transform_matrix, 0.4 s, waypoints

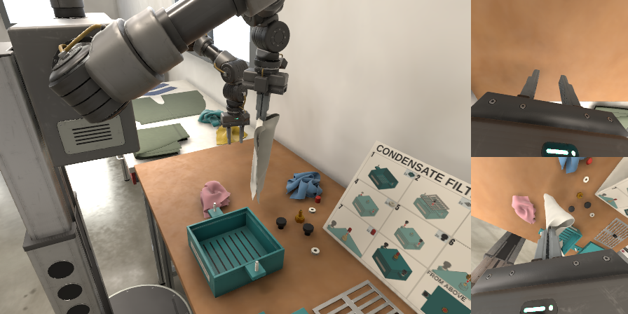R 469 -126 1151, -7 1 -100, 69 -72 -6, 2. L 545 221 907, -1 0 -100, -98 17 1, 40. Base. Camera 81 -813 1454, 36 80 -48, 91 -41 0
right matrix: 0.717 0.693 -0.072 0.469 0.696 -0.718 0.007 -0.126 -0.047 -0.056 -0.997 1.151; gripper: 0.002
left matrix: -0.173 -0.985 -0.007 0.545 -0.985 0.173 -0.005 0.221 0.006 0.006 -1.000 0.907; gripper: 0.040
base: 0.000 0.000 0.000

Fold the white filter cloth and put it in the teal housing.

right matrix: 0.547 0.832 -0.094 0.452 0.836 -0.549 0.000 -0.159 -0.051 -0.079 -0.996 1.150; gripper: 0.000
left matrix: -0.173 -0.985 -0.007 0.545 -0.985 0.173 -0.004 0.220 0.005 0.006 -1.000 0.907
